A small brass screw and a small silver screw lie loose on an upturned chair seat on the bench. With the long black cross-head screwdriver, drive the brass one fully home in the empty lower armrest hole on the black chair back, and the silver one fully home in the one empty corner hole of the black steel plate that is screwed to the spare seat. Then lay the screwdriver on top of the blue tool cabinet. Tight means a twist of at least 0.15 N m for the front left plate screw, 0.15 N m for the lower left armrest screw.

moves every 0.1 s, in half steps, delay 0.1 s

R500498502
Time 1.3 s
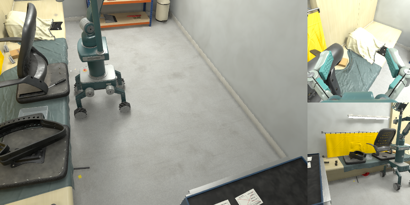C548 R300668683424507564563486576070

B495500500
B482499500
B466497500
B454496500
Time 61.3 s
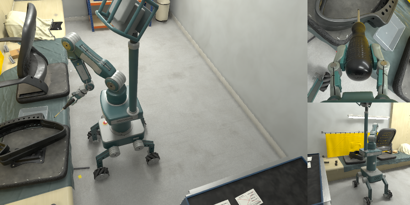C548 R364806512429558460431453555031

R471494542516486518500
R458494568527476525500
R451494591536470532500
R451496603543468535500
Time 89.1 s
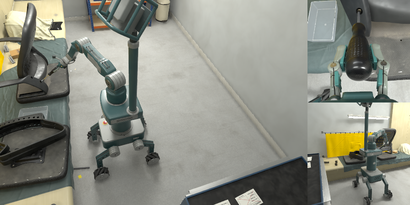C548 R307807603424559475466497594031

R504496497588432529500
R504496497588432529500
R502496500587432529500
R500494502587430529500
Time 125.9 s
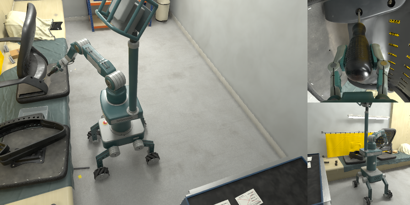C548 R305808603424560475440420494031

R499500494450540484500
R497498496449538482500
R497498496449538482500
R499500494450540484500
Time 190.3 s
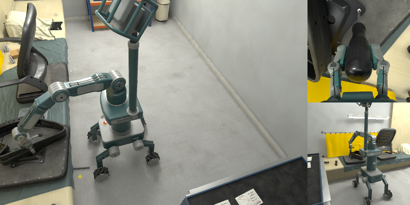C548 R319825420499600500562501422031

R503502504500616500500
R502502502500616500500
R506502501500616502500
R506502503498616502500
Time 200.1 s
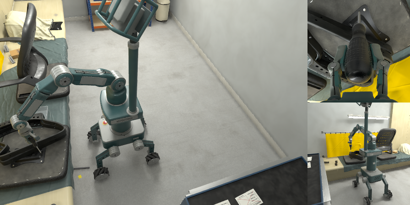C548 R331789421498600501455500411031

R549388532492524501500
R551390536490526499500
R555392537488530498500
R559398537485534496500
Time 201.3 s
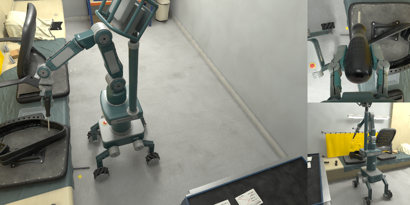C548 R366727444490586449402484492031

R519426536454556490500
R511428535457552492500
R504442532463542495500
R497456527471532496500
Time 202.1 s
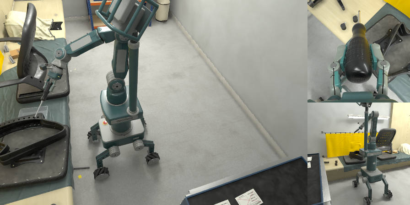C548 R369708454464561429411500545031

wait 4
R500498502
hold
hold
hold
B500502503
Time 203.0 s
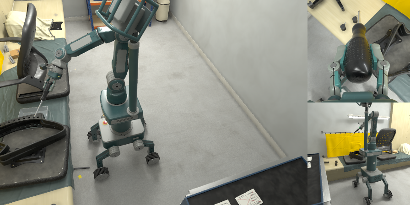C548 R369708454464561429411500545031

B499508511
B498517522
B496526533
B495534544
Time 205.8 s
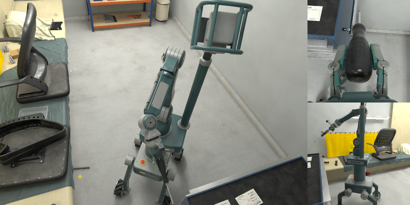C548 R529708344536560429411500455031

B489554576
B489556579
B489556579
B489555577
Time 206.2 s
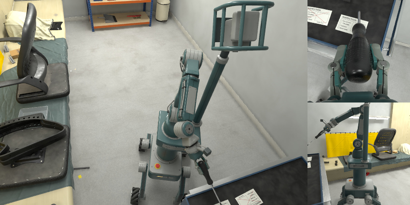C548 R583708343553560440425500433031

B489553574
B491550569
R496496501 B492545563
B494538555
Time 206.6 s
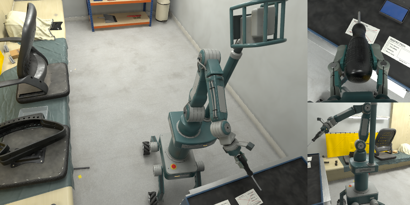C548 R624708353563560452440499420031

B495531545
B496524534
B497517523
B499509512
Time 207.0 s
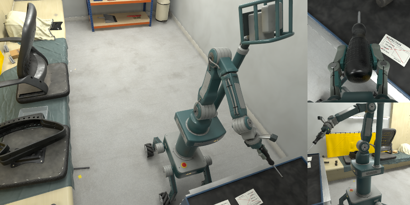C548 R651708364570560461451499413031

hold
hold
hold
hold
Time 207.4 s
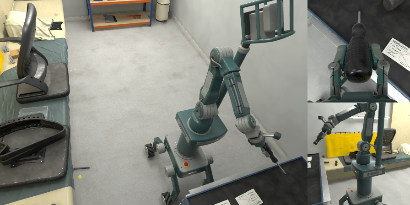C548 R654708366571560463453500412031

hold
R513494490500498498500 B500500500
R525496479497494494500
R542496464497490492500
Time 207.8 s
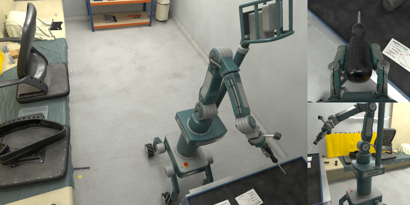C548 R656708365571560463454500411031

R553500457495488491500
R557510456494488489500
R557516458494490489500
R555522458497490490500
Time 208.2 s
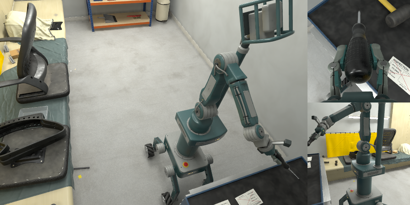C548 R668710356578553468462500407031

R552534463497492490500
R548542465497492492500
R540550469497494492500
R535556475497496494500
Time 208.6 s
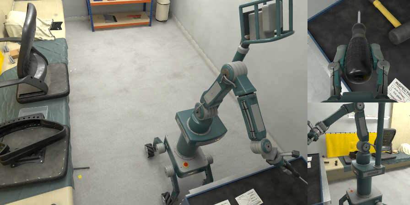C548 R679717348583549472468500405031

R530562480497498496500
R522564485
R517568488500500498500
R509572495
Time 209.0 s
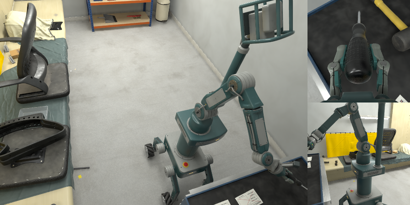C548 R686733343585546473470500405031

R502574500
R489570506
R479566509
R477556507
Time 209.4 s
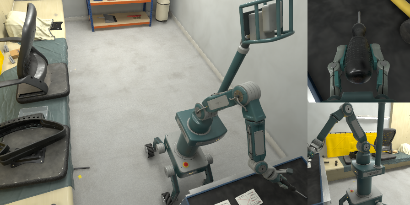C548 R687747343585545473470500405031

R485542506
R490528503
R492520503
R494508503
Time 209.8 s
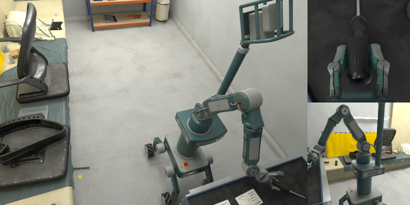C548 R684758344585545473470500405031

hold
hold
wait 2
R498498500
R498500500
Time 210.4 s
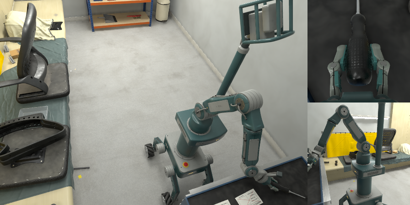C548 R683759344585545473470500405031

R498504500
R498506502
R498506502
R498506502
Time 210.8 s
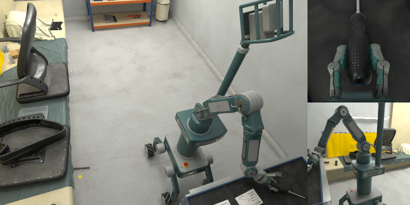C548 R683761344585545473470500405031

R496506501
R496506501
R498506500
R498506502
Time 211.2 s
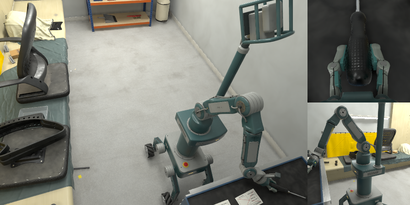C548 R683763344585545473470500405031

R498506502
R498496502
hold
hold
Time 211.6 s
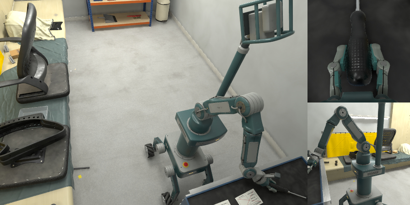C548 R683763344585545473470500405031

hold
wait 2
R498496500500500500527
hold
hold
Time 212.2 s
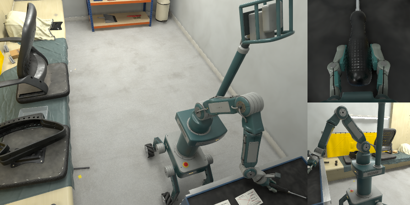C548 R683763344585545473470500405041

hold
hold
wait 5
R491488505
R477472509
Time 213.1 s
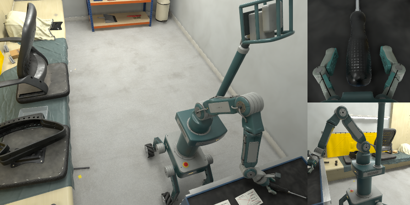C548 R683763344585545473470500405058

R461448513500500502500
R450428517503500508500
R442416520504500514500
R438410520507500519500
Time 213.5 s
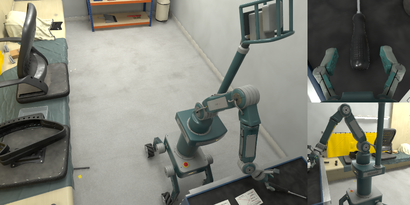C548 R676753346584548473470500405058

R444418517507500519500
R455434514506500517500
R469452510504500514500
R477466507503500508500
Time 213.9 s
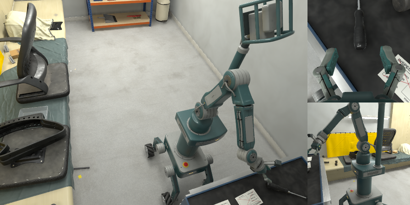C548 R664735350576561476469500405058

R484480504503500504500
R492488503500500502500
hold
hold
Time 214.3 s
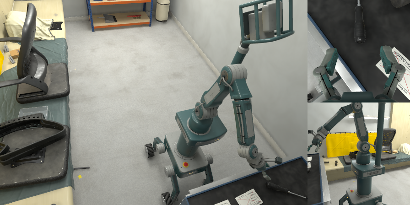C548 R662732351574563476469500405058

hold
hold
hold
hold
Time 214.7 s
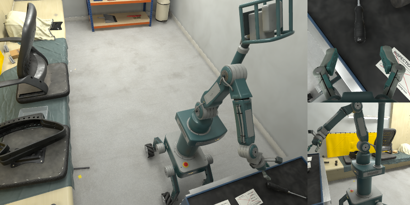C548 R662732351574563476469500405058

hold
hold
hold
hold
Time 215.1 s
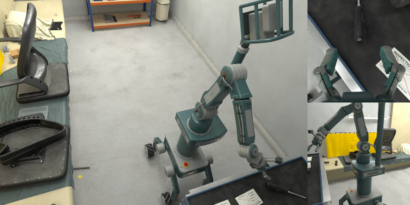C548 R662732351574563476469500405058

done
